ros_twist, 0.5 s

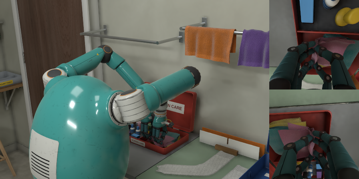R 448 -17 46, 0 4 -100, -100 -1 0, 0, tips 0 -13 145, 12 3 145, -12 1 147. L 452 57 48, 0 -4 -100, 100 0 0, 0, tips 0 9 144, 12 -4 145, -12 -4 146. Base. Camera -799 -1033 846, 69 65 -31, 68 -73 -4

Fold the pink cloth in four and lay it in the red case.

right_twist: {linear: {x: -0.005, y: -0.002, z: 0.007}, angular: {x: -0.02, y: 0.01, z: 0.00}}
right_gripper: {position: 0.017}
right_thumb: {thumb_x: 0.000, thumb_y: -0.040, thumb_z: 0.016}
right_index: {index_x: 0.000, index_y: 0.043, index_z: 0.011}
right_middle: {middle_x: 0.000, middle_y: 0.052, middle_z: 0.012}
left_twist: {linear: {x: -0.002, y: 0.001, z: 0.006}, angular: {x: 0.01, y: -0.02, z: 0.00}}
left_gripper: {position: 0.018}
left_thumb: {thumb_x: 0.000, thumb_y: 0.046, thumb_z: 0.016}
left_index: {index_x: 0.000, index_y: -0.044, index_z: 0.012}
left_middle: {middle_x: 0.000, middle_y: -0.042, middle_z: 0.013}
cmd_vel: {linear: {x: 0.000, y: 0.000}, angular: {z: 0.000}}
